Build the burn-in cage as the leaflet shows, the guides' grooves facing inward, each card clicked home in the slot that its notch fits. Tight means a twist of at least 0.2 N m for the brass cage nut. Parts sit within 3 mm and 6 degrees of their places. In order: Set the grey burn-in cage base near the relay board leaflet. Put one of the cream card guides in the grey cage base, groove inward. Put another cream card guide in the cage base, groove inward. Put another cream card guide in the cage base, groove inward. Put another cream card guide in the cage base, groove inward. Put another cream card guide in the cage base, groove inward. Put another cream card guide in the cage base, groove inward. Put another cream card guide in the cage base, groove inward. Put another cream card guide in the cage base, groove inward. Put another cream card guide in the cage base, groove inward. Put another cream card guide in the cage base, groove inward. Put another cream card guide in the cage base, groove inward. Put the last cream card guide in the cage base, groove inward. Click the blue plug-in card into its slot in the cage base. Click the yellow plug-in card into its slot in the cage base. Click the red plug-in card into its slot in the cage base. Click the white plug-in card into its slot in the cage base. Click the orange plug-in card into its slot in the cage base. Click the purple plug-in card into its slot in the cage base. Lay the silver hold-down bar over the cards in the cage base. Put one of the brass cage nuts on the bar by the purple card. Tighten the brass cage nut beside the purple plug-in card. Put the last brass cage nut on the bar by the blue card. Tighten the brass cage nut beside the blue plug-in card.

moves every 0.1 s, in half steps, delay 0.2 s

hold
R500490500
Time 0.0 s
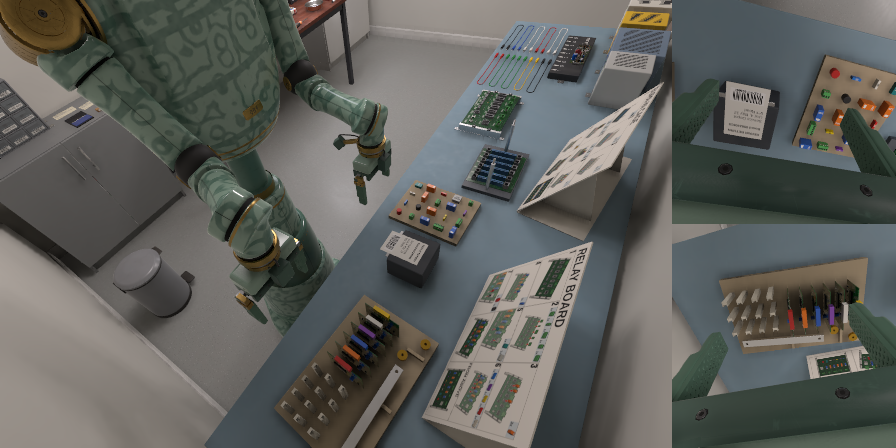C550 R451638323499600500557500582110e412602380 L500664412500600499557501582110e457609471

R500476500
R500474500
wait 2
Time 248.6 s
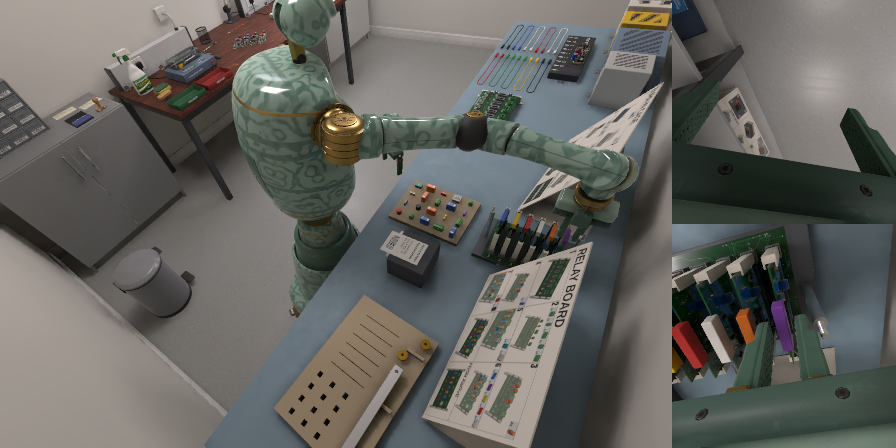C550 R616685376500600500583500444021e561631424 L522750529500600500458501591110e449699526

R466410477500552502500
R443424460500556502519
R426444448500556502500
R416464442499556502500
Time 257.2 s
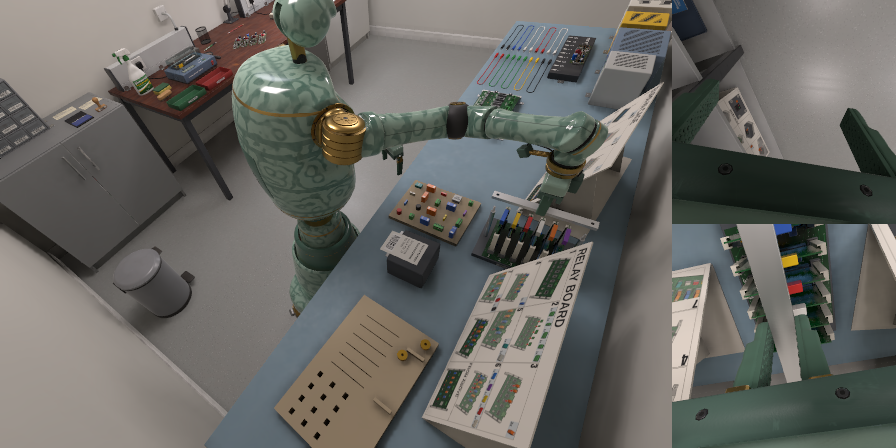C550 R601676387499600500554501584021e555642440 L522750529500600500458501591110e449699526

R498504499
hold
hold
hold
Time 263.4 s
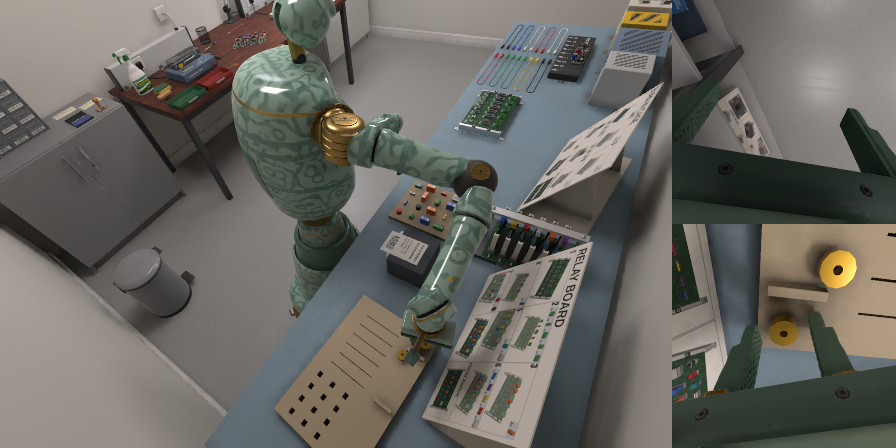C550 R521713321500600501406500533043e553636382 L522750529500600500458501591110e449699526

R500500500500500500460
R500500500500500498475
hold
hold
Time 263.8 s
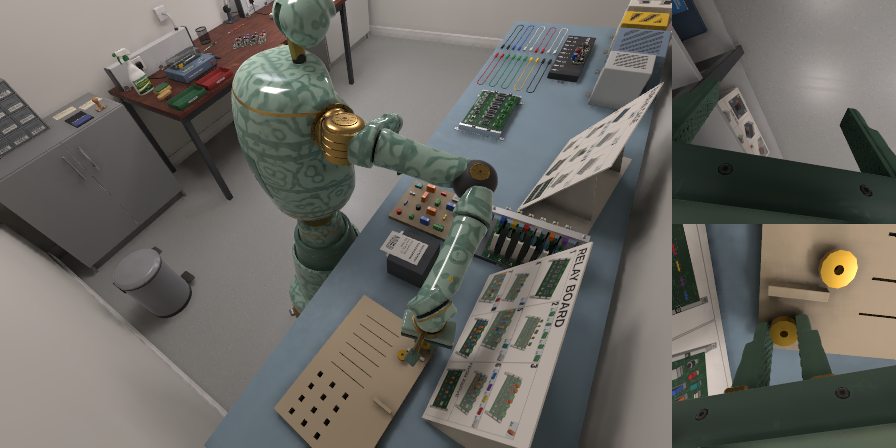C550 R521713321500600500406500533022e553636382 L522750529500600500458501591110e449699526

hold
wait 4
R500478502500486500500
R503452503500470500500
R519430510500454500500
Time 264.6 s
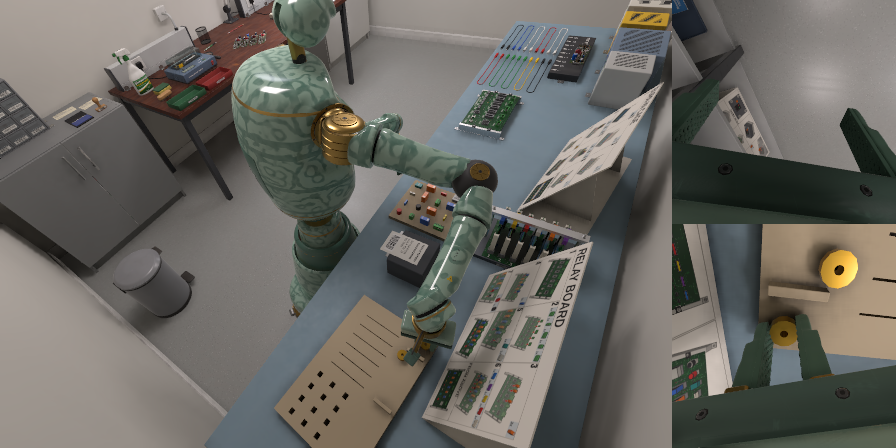C550 R521711321500600500405500530022e554635383 L522750529500600500458501591110e449699526

R537420518500444500500
R556422528500438500500
R568428537502434500500
R578432541502432500500
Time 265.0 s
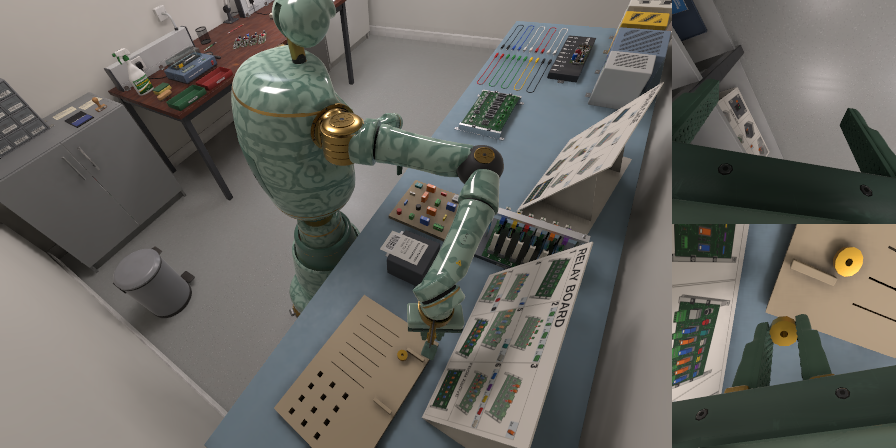C550 R529695325500600500400500491022e558624390 L522750529500600500458501591110e449699526

R582436542500432500500
R584442544500434500500
R586446543500434500500
R586448543502432500500
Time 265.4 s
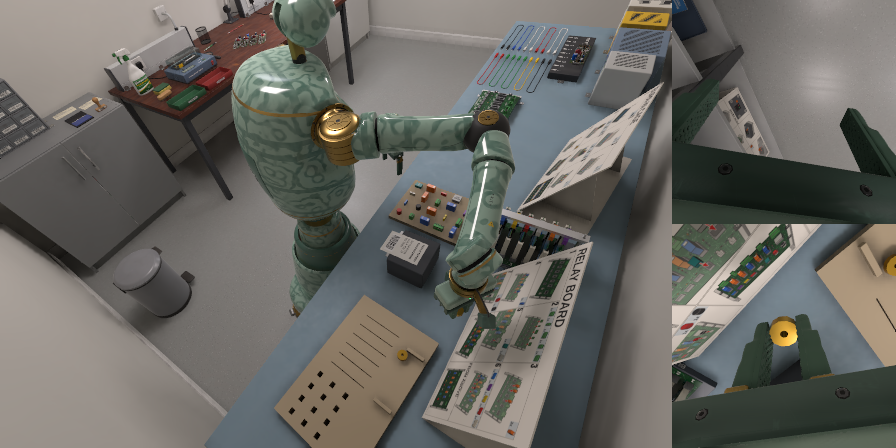C550 R544683333500600500414500449022e560612404 L522750529500600500458501591110e449699526

R586450543502434500500
R589452545500434500500
R589454547500434500500
R589454547500434500500
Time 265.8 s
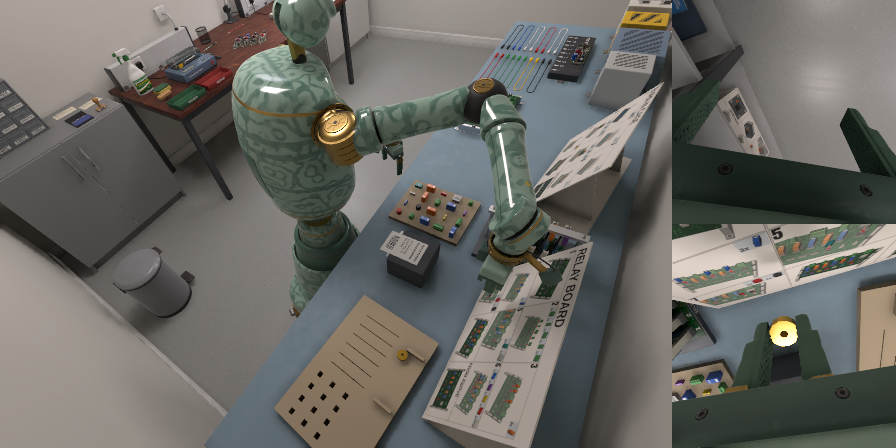C550 R563672342499600501448500414022e559603414 L522750529500600500458501591110e449699526

R589454545500432500500
R591458544500432500500
R591462546502434500500
R594466548501434498500
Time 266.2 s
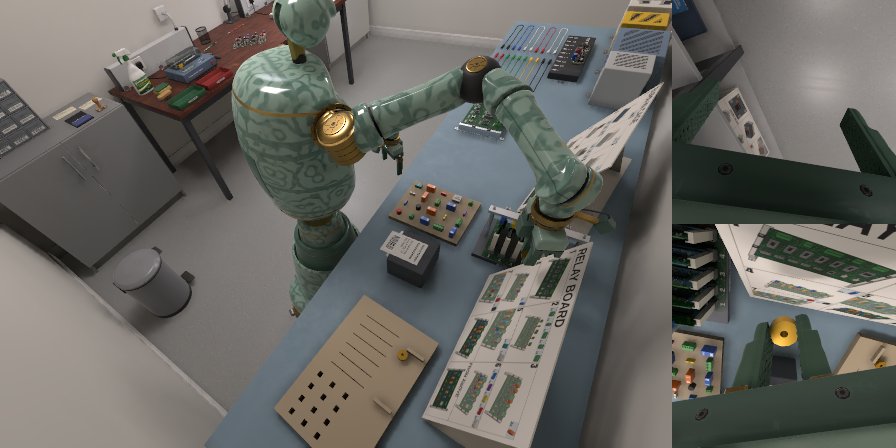C550 R582663352498600500496500400022e557596419 L522750529500600500458501591110e449699526

R594472548501434498500
R596484549500434500500
R596498547500434500500
R591526544501432498500
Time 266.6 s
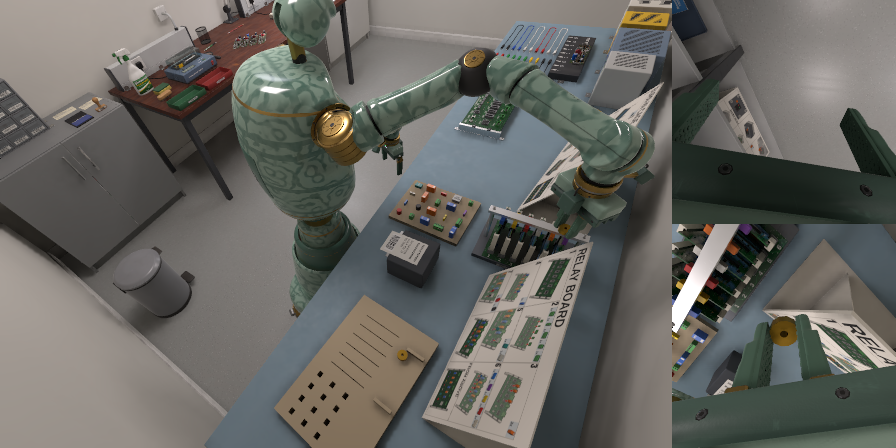C550 R605656363498600499550500413022e557594417 L522750529500600500458501591110e449699526

R577552539501434498500
R554568526501442498500
R530572513502450500500
R514560505502468500500
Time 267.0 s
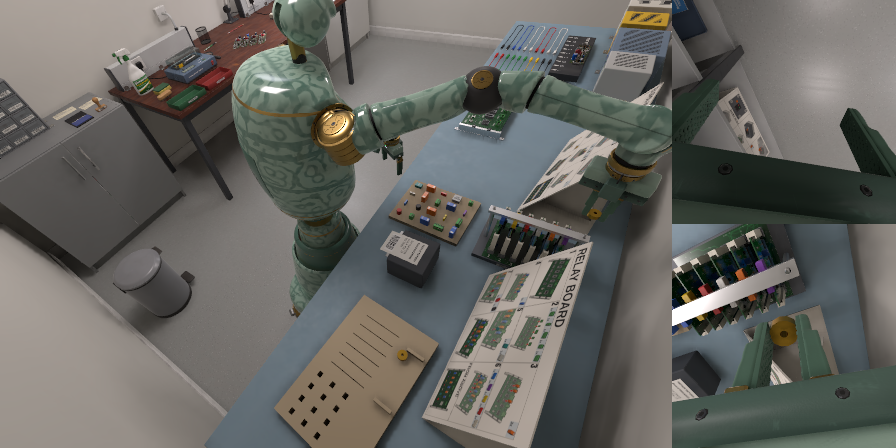C550 R621663371498600499582501442022e560605409 L522750529500600500458501591110e449699526

R504542499500484498500
R498522499
hold
hold
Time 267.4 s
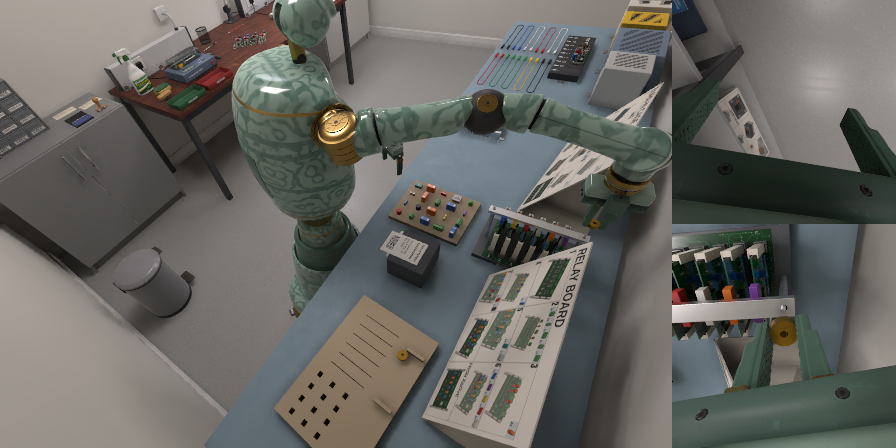C550 R623675372500600499592500461022e561610408 L522750529500600500458501591110e449699526

hold
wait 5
R498504500
R498508500
R498510500
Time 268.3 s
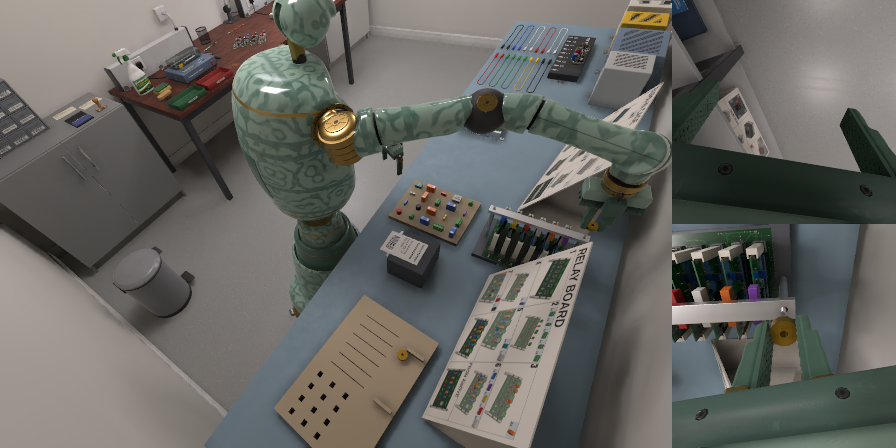C550 R623675372500600499592500460022e561611408 L522750529500600500458501591110e449699526

R500510500502500500500
R500510500
R498508500
R498508500
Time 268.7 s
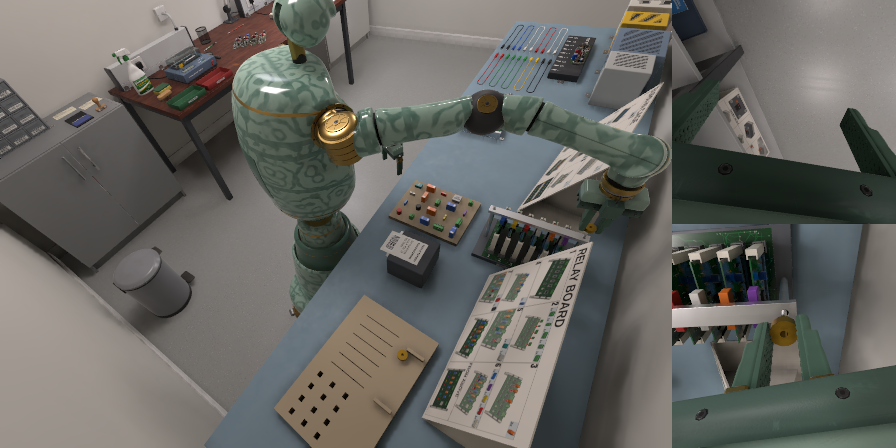C550 R623677372500600500592500460022e561612408 L522750529500600500458501591110e449699526

R500508500
R500510500
R498510500
R498508500
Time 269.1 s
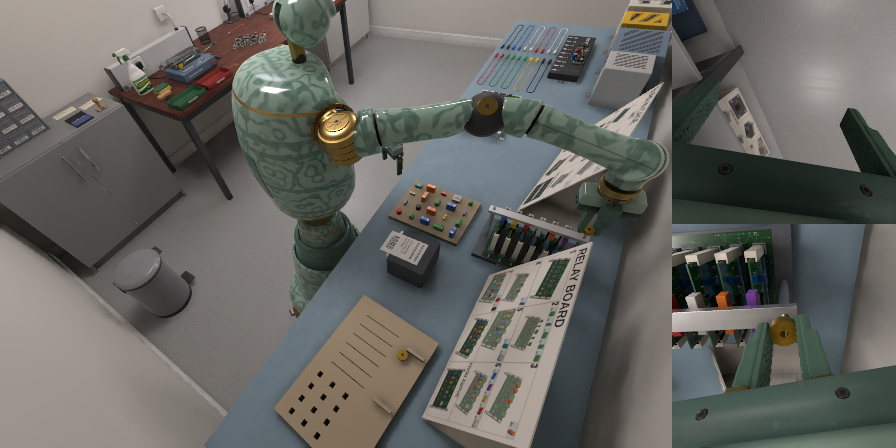C550 R623680372500600500592500460022e561613408 L522750529500600500458501591110e449699526

R498508500
R500510500
hold
hold
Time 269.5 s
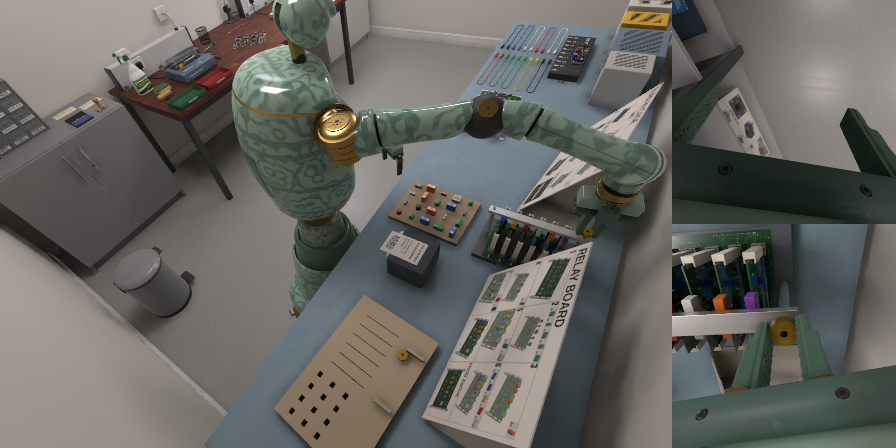C550 R623682373500600500592500460022e561614408 L522750529500600500458501591110e449699526

hold
R500500500500544500500
R500500500500588500500
R500500500500606500500
